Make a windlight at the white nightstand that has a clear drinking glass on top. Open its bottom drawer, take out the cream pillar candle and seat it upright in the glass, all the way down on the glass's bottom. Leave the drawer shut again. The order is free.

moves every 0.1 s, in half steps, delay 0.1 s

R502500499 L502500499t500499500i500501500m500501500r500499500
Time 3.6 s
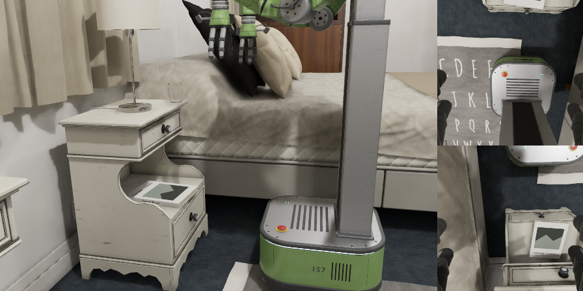C516 R530527691500600500476500403126t518426647i518574647m482574647r482426647e601487671 L500517620500600500524500597126t518574647i518426647m482426647r482574647e561481581

R497500499504492498500 L499508503501500502500t500494500i500506500m500506500r500494500
R492504497508478499500 L497518508502500506500t500488500i500512500m500512500r500488500
R486506493512462497500 L494528511502500510500t500489500i500511500m500511500r500489500
R481510491518448497500 L493536514503500512500t500491500i500511500m500511500r500489500e509536496
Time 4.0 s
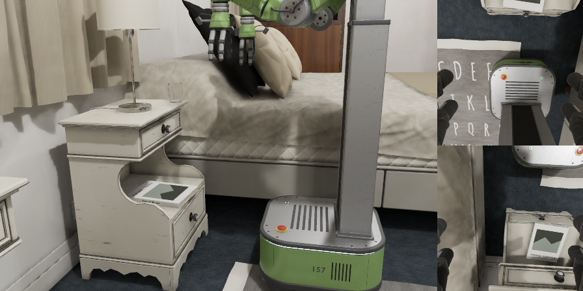C516 R528528690501600504487504401126t518426647i518574647m482574647r482426647e600487671 L500520622497600501524500597113t518565647i518435647m482435647r482565647e561484581

R478512490522440495500 L492544517503500512500t500494500i500511500m500511500r500489500
R477512488524436494500 L492552521504500515500t500495500i500511500m500511500r500489500
R476512489524434496500 L491556524505500517500t500495500i500511500m500511500r500489500
R476512489523434497500 L490560522505500517500t500493500i500511500m500511500r500489500
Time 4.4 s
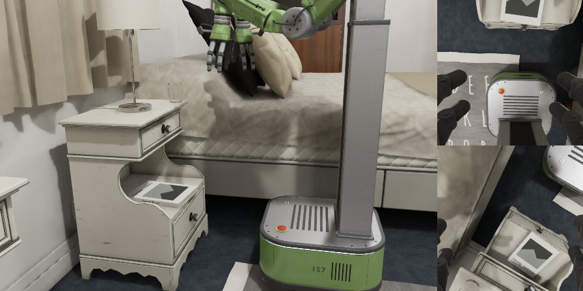C516 R523531689500598521533520408126t518426647i518574647m482574647r482426647e598487673 L497531626487599503524500597091t518556647i518449647m482449647r482551647e563493581

R478512490522434495500 L490560522505500517500t500492500i500511500m500511500r500489500
R478512490522434495500 L488560523503500518500t500492500i500511500m500511500r500489500
R478514490522436495500 L488560523504500520500t500491500i500511500m500511500r500489500
R478514490523436497500 L491560524506500519500t500491500i500505500m500505500r500495500
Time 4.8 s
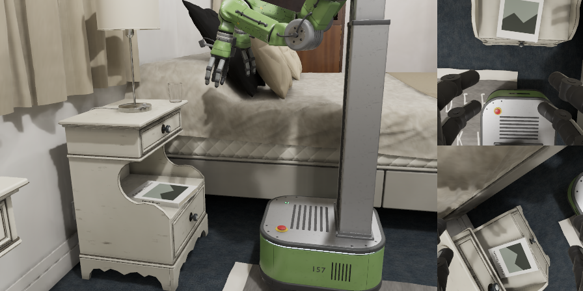C516 R517534687489593535574531440126t518426647i518574647m482574647r482426647e599489675 L494544631475597506524500597068t518546647i518462647m482462647r482538647e565502579

R478512490523434497500 L491560524506500519500t500492500i500504500m500504500r500496500
R478512490522434495500 L488560523505500517500t500498500
R479514492524436494500 L488560523505500517500t500492499i500515497m500515497r500485497
R477514492524434496500 L488560523504500520500t500497500i500501500m500501500r500499500
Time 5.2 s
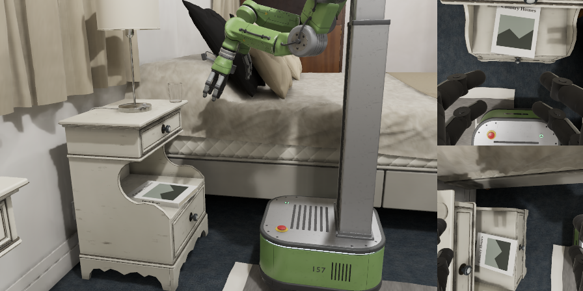C516 R512536685474587541594533489126t518426647i518574647m482574647r482426647e602490677 L491557637462592509524500597055t518538647i518467647m482467647r482533647e568507576

R479514492523434497500 L488562523504502520500t500497500i500501500m500501500r500499500
R479512492522436495500 L490562522505502517500t500498500i500494501m500494501r500506501
R479512492522434495500 L490560522505500517500t500498500
R477512492522434495500 L488560523506500519500
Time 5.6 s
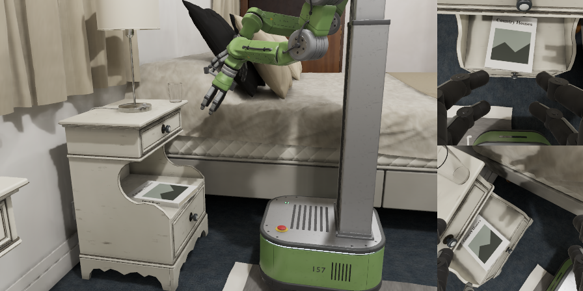C516 R506539683457581539587526541126t518426647i518574647m482574647r482426647e607491678 L488571642450586512524500597048t518533647i518470647m482470647r482530647e568510575

R478512494522434495500 L487560521503500518500
R478514494523436497500 L489558520503502518500
R478512494523436497500 L491550519504502515500
R478512494520438496500 L493542514503500512500
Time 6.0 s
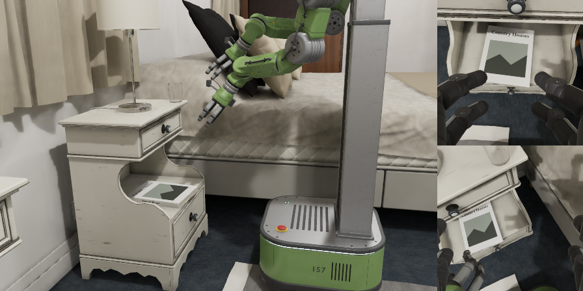C516 R500542682443578528557512582126t518426647i518574647m482574647r482426647e611491678 L485583647440578515524500597048t518533647i518468647m482468647r482532647e566512578

R483510496516450497500 L494534511502500510500
R488506497512464497500 L495530509502500510500
R495502498508478499500 L496518506
R497500499 L499506503
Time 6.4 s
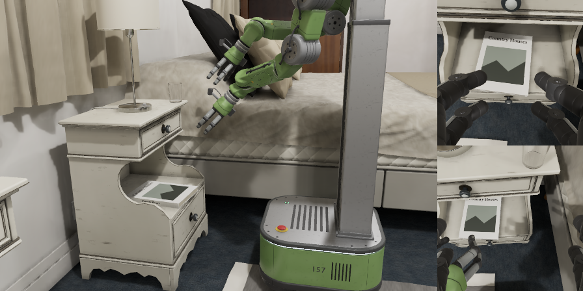C516 R497544681438577516526501596126t518426647i518574647m482574647r482426647e612491675 L483591650434573516524500597048t518533647i518468647m482468647r482532647e564513581

R502500499500498500500
hold
hold
hold
hold
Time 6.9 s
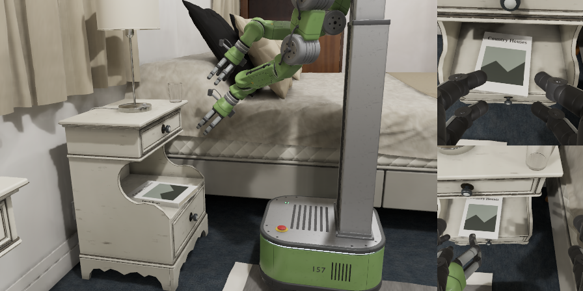C516 R497544681438577515524500597126t518426647i518574647m482574647r482426647e612491675 L483591650434573516524500597048t518533647i518468647m482468647r482532647e563513582

hold
R500504500 L502504499
R499510498e498512501 L502510499e501512497
R501516497e500520500 L500518500e501520497
R502524499e500526500 L499524498e501526497
R502530499e500532500 L500528500e501532497
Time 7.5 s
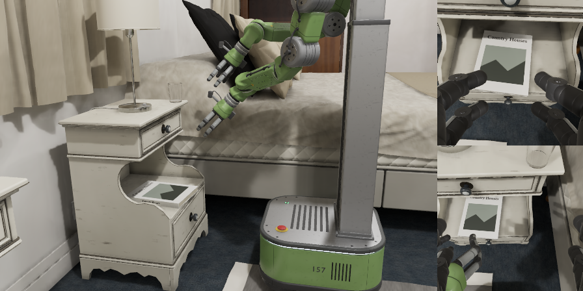C516 R496547680438577515524500597126t518426647i518574647m482574647r482426647e612494675 L483593650434573516524500597048t518533647i518468647m482468647r482532647e563516582

R502536499e500538500 L502536499e501538497
R500542500e500542500 L502544499e500540500
R500548500e500544500 L500548500e499540503
R502548499e500544500 L500548500e499542503
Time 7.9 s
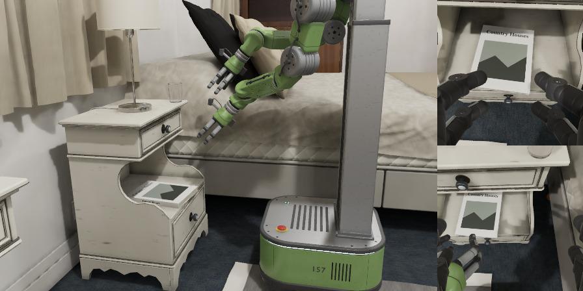C516 R496555681438577515524500597126t518426647i518574647m482574647r482426647e612502675 L483602650434573516524500597048t518533647i518468647m482468647r482532647e563523582

R502544499e500542500 L500544500e500542500
R500542500e500542500 L502544499e500542500
R499542498e500542500 L502542499e501542497
R501540497e500542500 L501540497e501542497
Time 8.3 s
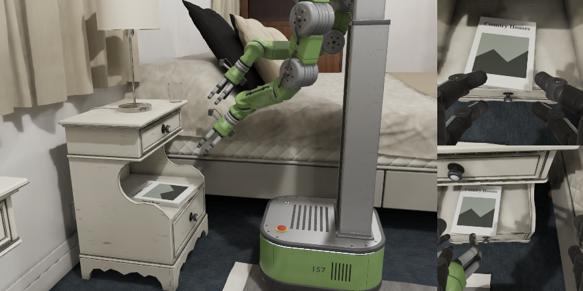C516 R497565681438577515524500597126t518426647i518574647m482574647r482426647e612511675 L483612650434573516524500597048t518533647i518468647m482468647r482532647e563533583

R502540499e500542500 L499540498e501542497
R500542500e500544500 L500542500e500542500
R500542500e500544500 L500542500e500542500
R502542499e500542500 L502542499e500542500
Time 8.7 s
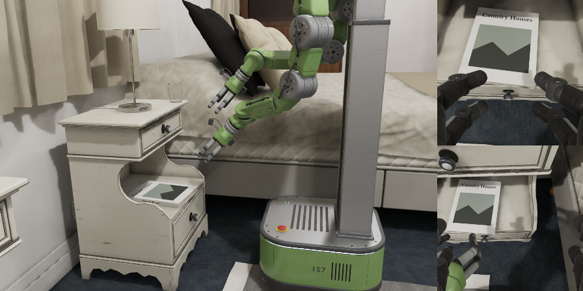C516 R496575681438577515524500597126t518426647i518574647m482574647r482426647e612521675 L483622650434573516524500597048t518533647i518468647m482468647r482532647e563542582

R502540499e500542500 L502540499e501542497
R500540500e500542500 L500542500e500542500
R500540500e500542500 L500542500e500542500
R500538500e500542500 L500538500e501542497
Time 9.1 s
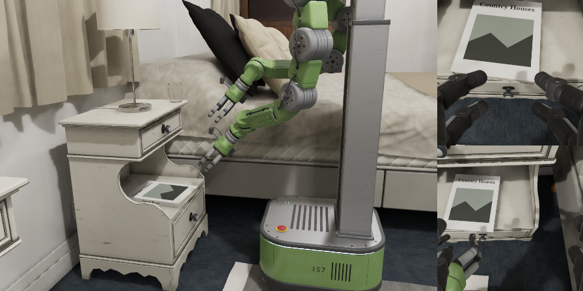C516 R497584681438577515524500597126t518426647i518574647m482574647r482426647e612530675 L483631650434573516524500597048t518533647i518468647m482468647r482532647e563552583

R502540499e500542500 L502540499e501542497
R501540497e500542500 L502540499e501542497
R501542497e500542500 L500542500e500542500
R500540500e500542500 L500540500e500542500
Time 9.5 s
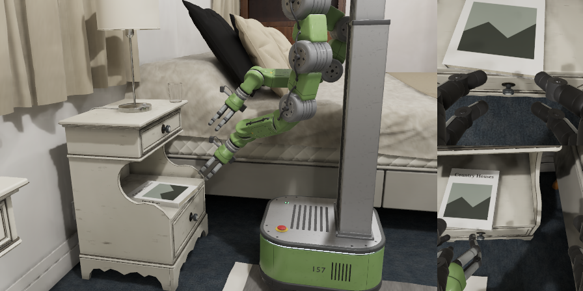C516 R497593681438577515524500597126t518426647i518574647m482574647r482426647e612539675 L483640650434573516524500597048t518533647i518468647m482468647r482532647e563561582

R500542500e500542500 L500542500e502542499
R500544500e500544500 L502544499e502542499
R502544499e500544500 L500544500e500542500
R502540499e500542500 L500542500e502542499
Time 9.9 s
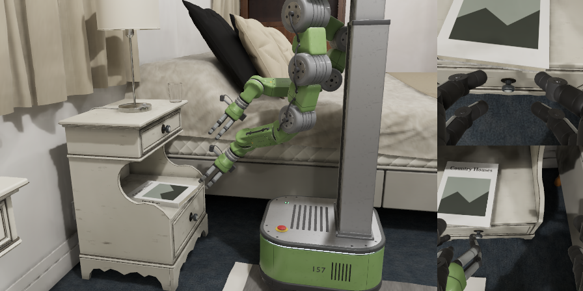C516 R496603681438577515524500597126t518426647i518574647m482574647r482426647e612549675 L483650650434573516524500597048t518533647i518468647m482468647r482532647e563570583

R502540499e500542500 L499540498e501542497
R500540500e500542500 L501540497e501542497
R500542500e500542500 L500542500e500542500
R500542500e500544500 L500542500e500542500
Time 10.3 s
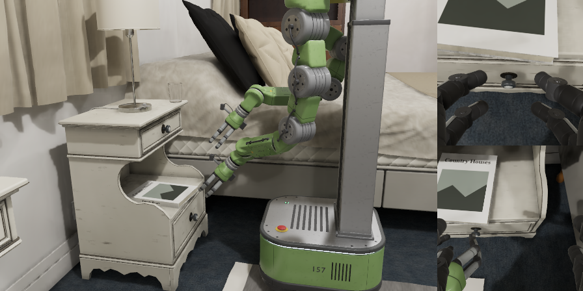C516 R497612681438577515524500597126t518426647i518574647m482574647r482426647e612558675 L483659650434573516524500597048t518533647i518468647m482468647r482532647e563580582

R502542499e500542500 L500540500e502542499
R502538499e500542500 L502540499e501542497
R499540498e500542500 L502542499e502542499
R499542498e498542501 L500542500e500542500
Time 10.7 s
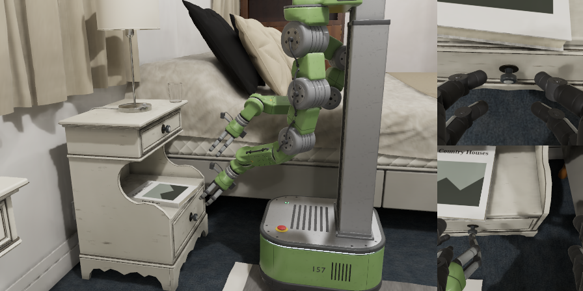C516 R497622681438577515524500597126t518426647i518574647m482574647r482426647e612567675 L483668650434573516524500597048t518533647i518468647m482468647r482532647e563589582

R500540500e500542500 L500540500e502542499
R502534499e500540500 L500534500e503542497
R502530499e500540500 L500528500e504542494
R500524500e500530500 L500522500e503530497
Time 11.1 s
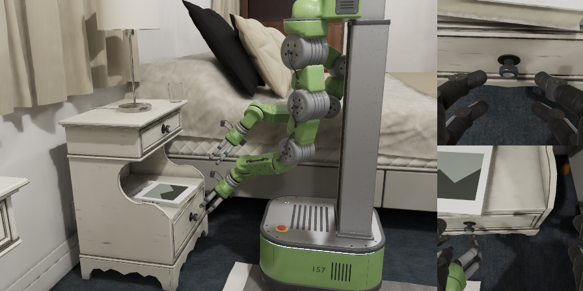C516 R496630680438577515524500597126t518426647i518574647m482574647r482426647e612577675 L483677650434573516524500597048t518533647i518468647m482468647r482532647e563598582

R500516500e500518500 L500516500e502518499
R502508499 L500508500
hold
hold
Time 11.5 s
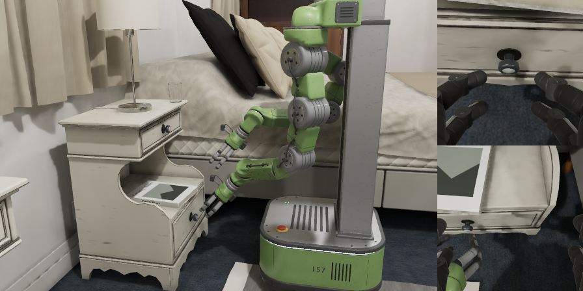C516 R497634680438577515524500597126t518426647i518574647m482574647r482426647e612581675 L483681650434573516524500597048t518533647i518468647m482468647r482532647e564603582

hold
L490510502
L480522504
L471532504500502500500
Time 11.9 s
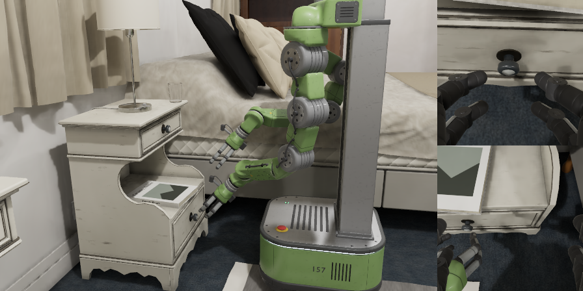C516 R497634680438577515524500597126t518426647i518574647m482574647r482426647e612581675 L481682651434573516524500597048t518533647i518468647m482468647r482532647e563603583

R500500500 L466536506
L466540506
L466538508
L472530506
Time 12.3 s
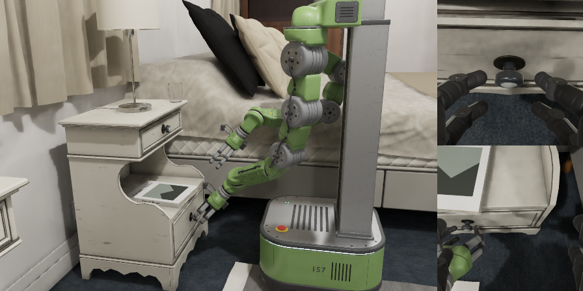C516 R497634681438577515524500597126t518426647i518574647m482574647r482426647e612581675 L474691652434573517524500597048t518533647i518468647m482468647r482532647e557603590

L480520504
L491510499
hold
L496498502i500498501
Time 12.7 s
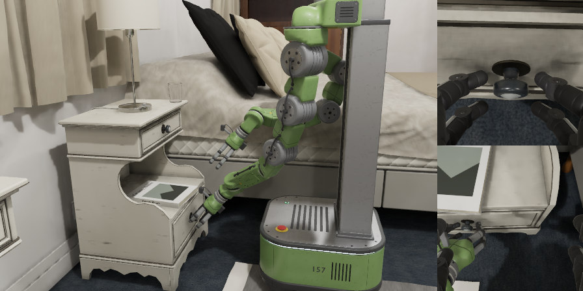C516 R497634681438577515524500597126t518426647i518574647m482574647r482426647e612581675 L471695652434573516524500597047t518533647i518469646m482468647r482532647e551601596

Lt500497500i500502501m500503500r500497500
Lt500491500i500507501m500508500r500492500
Lt500488500i500511500m500512500r500488500
Lt500488500i500512500m500512500r500488500
Lt500494500i500512500m500507500r500493500
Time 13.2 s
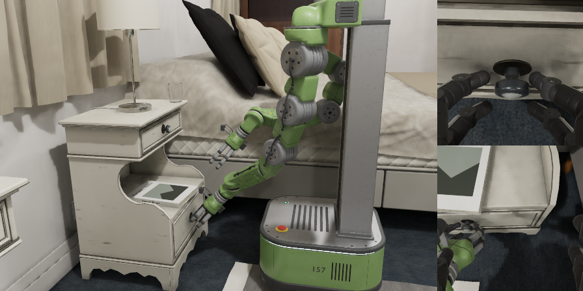C516 R497634681438577515524500597126t518426647i518574647m482574647r482426647e612581675 L471695652434573516524500597036t518524647i518473647m482475647r482525647e551601596

Lt500499500i500506500m500505500r500495500
Li500506500m500504500r500496500
Lt500492497i500510496m500508497r500492497
Lt500480492i500526488m500523489r500477489
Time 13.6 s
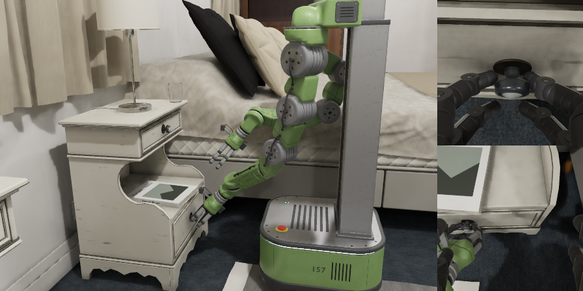C516 R497634681438577515524500597126t518426647i518574647m482574647r482426647e612581675 L471695652434573516524500597025t518521647i518479647m482483647r482517647e551601596

Lt500472486i500536479m500534479r500466479
L500498500t501473486i500535479m500529481r500471481
L514496496500500496500t500474486i500535478m500527482r500473482
L532494493498500490500t500474486i500537477m500528481r500472481
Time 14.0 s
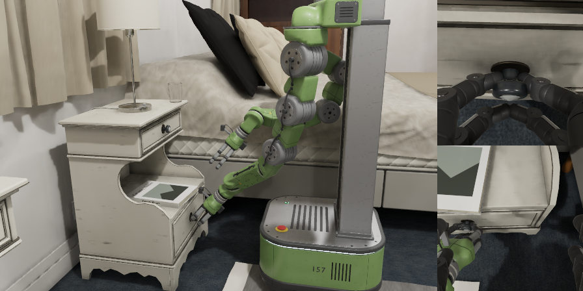C516 R496634681438577515524500597126t518426647i518574647m482574647r482426647e612581675 L470695653434573516524500597010t518513644i518487644m482495641r482505641e551601596

L555494485496500485500t500476487i500538476
L572494480496502480500
L586492476496502476500i500538475
L596492474494502472500
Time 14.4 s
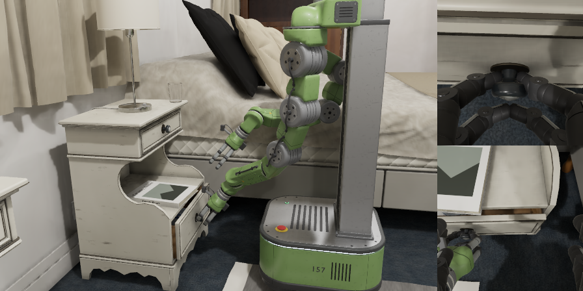C516 R496634681438577515524500597126t518426647i518574647m482574647r482426647e612581675 L479694651443581514524500597009t519512644i518487645m482495641r482505641e555602591

L600492474492500471500
L600492474492500471500
L598490475494500470500
L594490477494500470500
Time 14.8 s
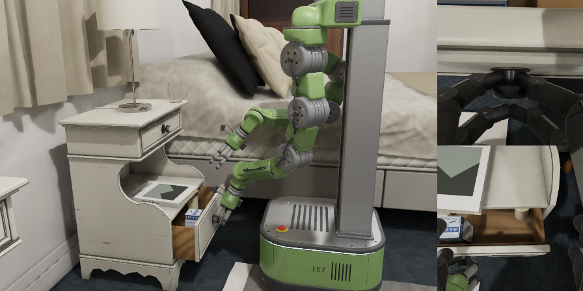C516 R497634680438577515524500597126t518426647i518574647m482574647r482426647e612581675 L498693646461592510524500597008t519511644i518487645m482495641r482505641e563602583

L583492480493500475500
L573492482494500476500
L556492484497498482500
L541494489497498488500
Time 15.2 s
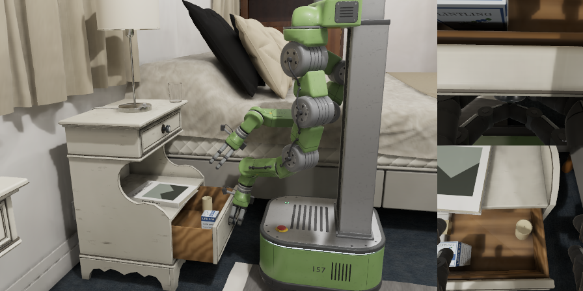C516 R496634681438577515524500597126t518426647i518574647m482574647r482426647e612581675 L515693642479598506525500597008t519511644i518487645m482495641r482505641e566602578

L527496493499500492500
hold
hold
hold
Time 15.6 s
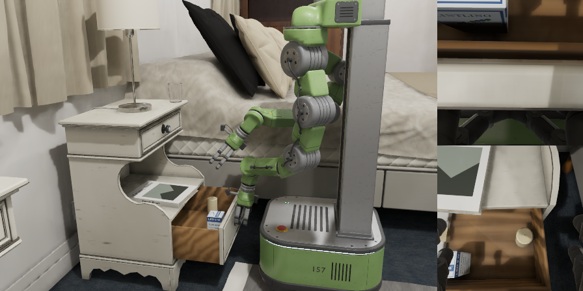C516 R496634681438577515524500597126t518426647i518574647m482574647r482426647e612581675 L519692641484599505525499597008t519511645i518487645m482495641r482505641e567601577

R498516501499512498500t500506500i500495500m500495500r500505500e488514503
R494534501496526495500t500511500i500489500m500489500r500511500e475528507 Le504504494
R489554500492538492500t500511500i500489500m500489500r500511500e457532506 Le502498495
R488568503492548491500t500509500i500489500m500489500r500511500
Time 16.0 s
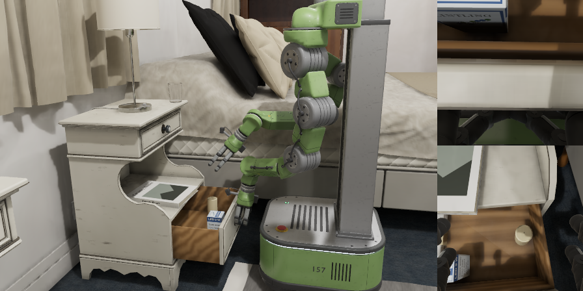C516 R496638681441578520533501594119t518433647i518568647m482568647r482432647e610584676 L519692641484599505525499597008t519512645i518487645m482495641r482505641e567602577

R486578504492554491500t500506500i500489500m500489500r500511500
R484580503491558489500t500505500i500489500m500489500r500511500 Lt499477487i501537475
R484582503489560490500t500505500i500489500m500489500r500511500 Li501537475
R485582504489558490500t500507500i500489500m500489500r500511500 Li501538474
